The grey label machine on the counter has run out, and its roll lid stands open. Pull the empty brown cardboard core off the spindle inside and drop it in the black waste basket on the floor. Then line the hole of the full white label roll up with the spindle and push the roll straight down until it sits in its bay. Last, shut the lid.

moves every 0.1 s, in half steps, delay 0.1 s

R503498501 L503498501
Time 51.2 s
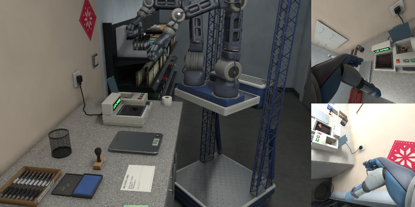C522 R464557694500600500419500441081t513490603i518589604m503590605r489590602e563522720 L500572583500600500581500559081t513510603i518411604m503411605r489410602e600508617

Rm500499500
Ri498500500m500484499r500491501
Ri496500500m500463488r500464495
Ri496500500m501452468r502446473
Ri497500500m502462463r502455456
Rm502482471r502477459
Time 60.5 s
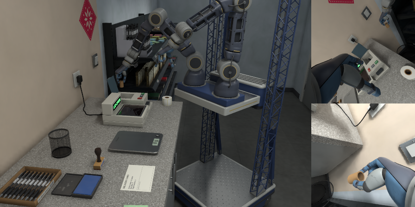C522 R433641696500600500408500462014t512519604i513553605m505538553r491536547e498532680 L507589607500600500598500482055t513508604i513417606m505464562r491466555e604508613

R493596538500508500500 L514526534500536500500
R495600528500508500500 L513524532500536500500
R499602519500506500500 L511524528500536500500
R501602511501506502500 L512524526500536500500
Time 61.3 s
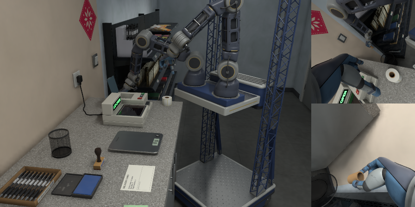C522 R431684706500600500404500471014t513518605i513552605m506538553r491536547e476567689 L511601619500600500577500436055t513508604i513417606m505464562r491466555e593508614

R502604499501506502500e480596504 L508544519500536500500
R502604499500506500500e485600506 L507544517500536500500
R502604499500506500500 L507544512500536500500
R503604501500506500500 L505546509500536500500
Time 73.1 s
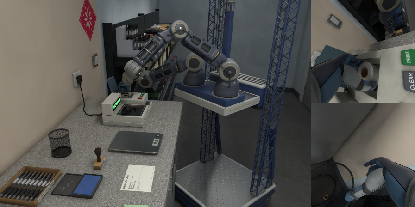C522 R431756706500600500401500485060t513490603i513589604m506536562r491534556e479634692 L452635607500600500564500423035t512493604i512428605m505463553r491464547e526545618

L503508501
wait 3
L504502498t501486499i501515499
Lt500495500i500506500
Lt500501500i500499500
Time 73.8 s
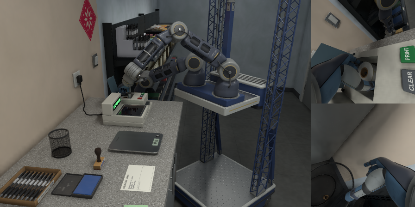C522 R431756706500600500401500485060t513490603i513589604m506536562r491534556e479634692 L452638607499600500564500423036t512493604i512428605m505463553r491464547e525546617

Lt500503500i500497500
Lt500505500i500495500
Lt500506500i500494500m500501504r500501503
Li500496500m500500505r500501504
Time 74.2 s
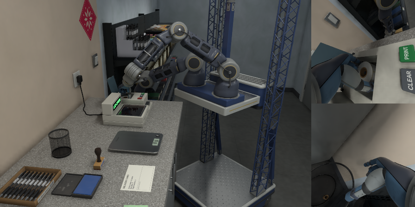C522 R431756706500600500401500485060t513490603i513589604m506536562r491534556e479634692 L452638607499600500564500423041t512497604i512424605m505463553r491464547e525546617

Lt501502500m500500505r500501504
L503496501i501500500m500500505r500501505
L503486501m500500504
L502472499m500500503r500501503
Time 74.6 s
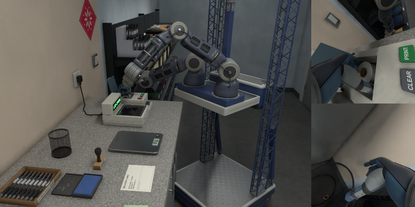C522 R431756706500600500401500485060t513490603i513589604m506536562r491534556e479634692 L452638607500600500564500423046t513500604i513421605m505463560r491466553e525546617

L502454499m500500502
L502442499
L502448499r500500501
L503462501
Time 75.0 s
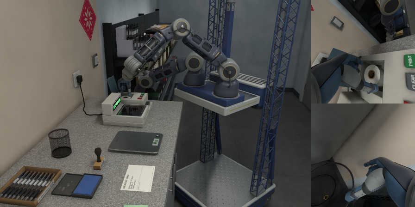C522 R431756706500600500401500485060t513490603i513589604m506536562r491534556e479634692 L452628606499600500564500423046t513500604i513421605m505463562r491467555e528542617

L503480501
hold
hold
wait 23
L500484500500498500500t500495500i500505500
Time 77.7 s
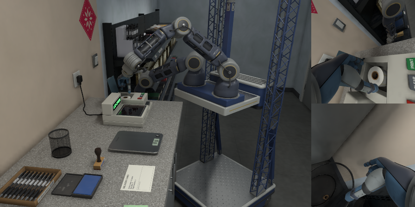C522 R431756706500600500401500485060t513490603i513589604m506536562r491534556e479634692 L452624607499600500564500423046t513500604i513421605m505463562r491466556e530540618

L496470500500496500500
L489448501500492500500t500495500i500505500e509492513
L481428503500486500500t500495500i500505500
L467416506500482500500i500505500
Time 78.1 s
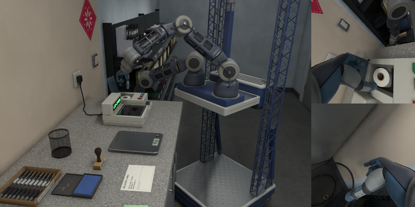C522 R431756706500600500401500485060t513490603i513589604m506536562r491534556e479634692 L450618607500600500566500425039t513496604i513426605m505463562r491466556e531539619

L450418509500482500500t500496500i500505500
L429442511500482500500t500497500i500505500
L411468512500482500500t500496500i500505500
L414486513500484500500t500496500i500505500
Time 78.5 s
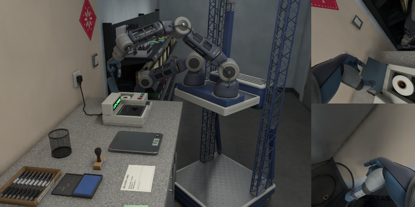C522 R431756706500600500401500485060t513490603i513589604m506536562r491534556e479634692 L436601609500600500577500436031t513491604i513432605m505463562r491466556e530541620

L421494513500488500500t500496500i500505500
L436510512501490502500t500496500i500505500
L457538509501494502500t500496500i500505500
L488546504501496502500t500496500i500505500
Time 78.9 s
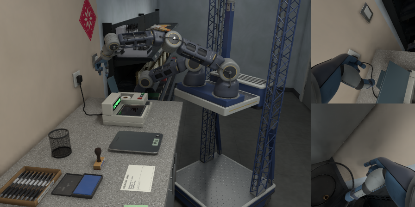C522 R431756706500600500401500485060t513490603i513589604m506536562r491534556e479634692 L420603611501600500582499443024t513487604i513438605m505463562r491466556e518559615

L527536495t500496500i500505500
L555518493t500496500i500505500e533434539
L572504491t500496500i500505500
L577496488t500496500i500505500
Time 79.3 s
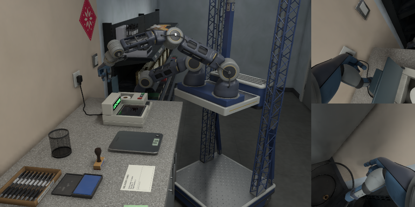C522 R431756706500600500401500485060t513490603i513589604m506536562r491534556e479634692 L426611610501600500583500444016t513482604i513444605m505463562r491466556e520554619

L577496488t500496500i500505500
L578504490t500496500i500505500
L576516489t500496500i500506500
L568528491t500496500i500506500
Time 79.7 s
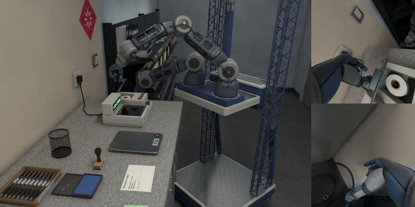C522 R431756706500600500401500485060t513490603i513589604m506536562r491534556e479634692 L441611608500600500583500444010t513478604i513449606m505463562r491466556e531539623

L557540492t500496500i501506500e517482502
L546544493t500496500i501506499e507494501
L534544495t500496500e500500496
L525540496t500496500e494504494
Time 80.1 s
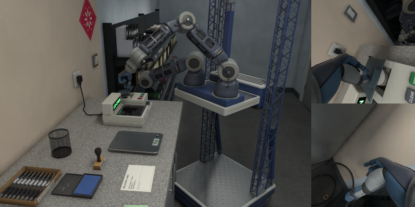C522 R431756706500600500401500485060t513490603i513589604m506536562r491534556e479634692 L454620606500600500583500444000t513473604i514456605m505463562r491466556e536534623

L517532498t500496500i500501500
L508524498t500496500
L506520499t500495500
L504520500t500495500
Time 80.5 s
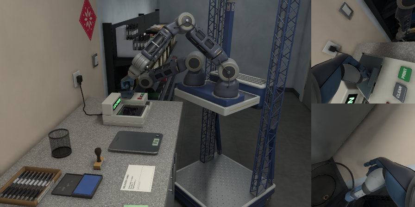C522 R431756706500600500401500485060t513490603i513589604m506536562r491534556e479634692 L457628606500600500583500444000t513469605i514457605m505463562r491466556e535535622

L504518500
L504518500t500493497i501508497m500500499r500500499
L503516501t501483493i503518492m500500497r500500498
Lt503473486i506527485r500500497
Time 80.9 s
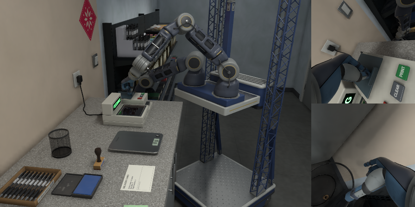C522 R431756706500600500401500485060t513490603i513589604m506536562r491534556e479634692 L457629605500600500583500444000t513466605i514457605m505463562r491466556e534535621

Lt503470484i506529482m500500497
Lt503471484i506527483m500500497r500500498
Li506526483r500500498
Lt503474485i506523485m500500497r500500498
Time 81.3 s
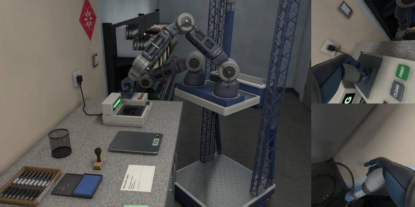C522 R431756706500600500401500485060t513490603i513589604m506536562r491534556e479635692 L457629605501600500583500444000t513466604i515460604m505463558r491466552e534536621

Lt503474484i506523484r500500498
Lt502481490i505516491m500500497r500500498
Lt501487494i503510495r500499498
Lt503476488i505520488m500500498r500499498
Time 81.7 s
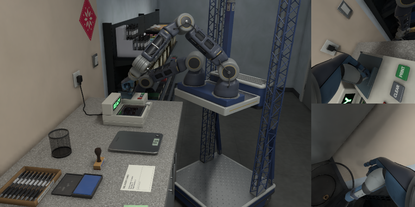C522 R431756706500600500401500485060t513490603i513589604m506536562r491534556e479635692 L457629605501600500583500444000t512466603i515461604m505463556r491466550e534536621

Lt505472485i506524484m500499498r500499498
hold
Lt506472486i506524484r500499499
Lt508480490i504517489r500499499
Lt507487494
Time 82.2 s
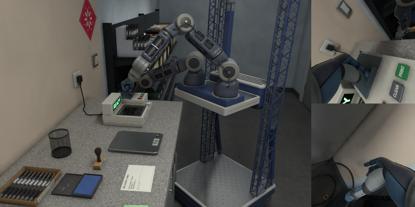C522 R431756706500600500401500485060t513490603i513589604m506536562r491534556e479634692 L457631605501600500583500444000t509455598i517472598m505462553r491465548e533536621

Li502510493r500499499
hold
Li503511492
hold
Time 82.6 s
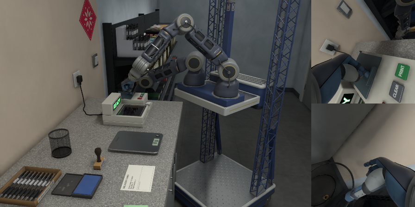C522 R431756706500600500401500485060t513490603i513589604m506536562r491534556e479634692 L457631605500600500583500444000t509451597i517474597m505461553r491464547e533536621

hold
hold
hold
Lt505490495i502509493
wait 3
L503492501t504490495
L503478501t505498500i500500499m500501500r500501501
L498456501t500520508i496471511m500501503r500501504
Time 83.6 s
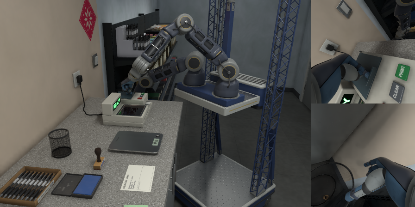C522 R431756706500600500401500485060t513490603i513589604m506536562r491534556e479634692 L457631605500600500583500444000t510450597i518476597m505461553r491464547e533536621

L498438501t498548508i494446510m500502505r501503506
L504428500t500550506i495442507m500502505r501502506e526476511
L519424497t502544502i498456500m500500505r500501506
L538424495t505526497i500477496m500500502
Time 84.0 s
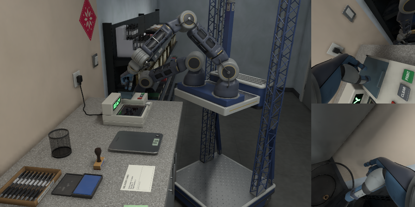C522 R431756706500600500401500485060t513490603i513589604m506536562r491534556e479634692 L457619605500600500583500444024t507484606i512434608m505463558r492466552e538532622

L554428491m500501503
L555438493
L551448493m500501502
L536464494
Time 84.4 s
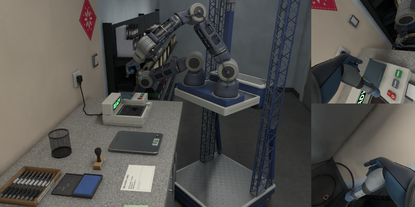C522 R431756706500600500401500485060t513490603i513589604m506536562r491534556e479634692 L466603604500600500583500444059t512509604i512413605m505463561r491466556e551522622

L522478495
L511490499
hold
L503498501
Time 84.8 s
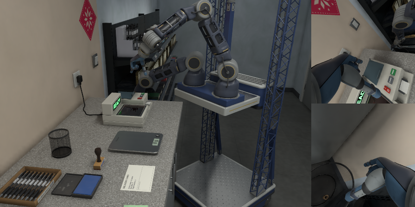C522 R431756706500600500401500485060t513490603i513589604m506536562r491534556e479634692 L471598603500600500583500444060t512510603i512413604m505464562r491466556e557518621

hold
hold
hold
hold
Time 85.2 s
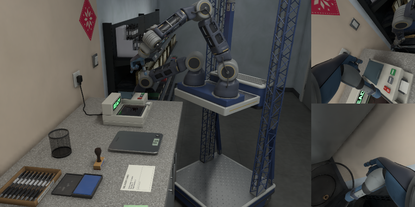C522 R431756706500600500401500485060t513490603i513589604m506536562r491534556e479634692 L472598603501600500583500444060t512510603i512413604m505464562r491466556e557518621

hold
hold
hold
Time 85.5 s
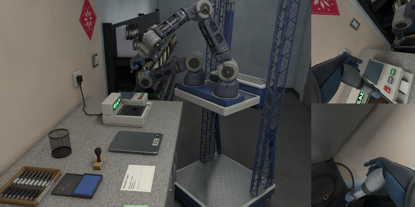C522 R431756706500600500401500485060t513490603i513589604m506536562r491534556e479634692 L471598603501600500583500444060t512510603i512413604m505464562r491466556e557518621

hold
hold
hold
hold
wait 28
done
